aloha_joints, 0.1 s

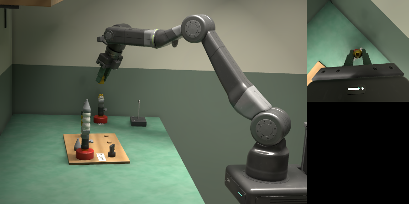R joints 38 50 41 -3 64 6, 612 -522 1066, 32 -30 -90, -68 -73 0, 24. Torso joints 424. Camera 784 1613 1444, -18 -96 -21, -98 17 5
[0.659, 0.873, 0.708, -0.047, 1.113, 0.101, 0.22, 0.424]

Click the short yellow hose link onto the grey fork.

[0.662, 0.882, 0.737, -0.053, 1.070, 0.102, 0.00, 0.424]
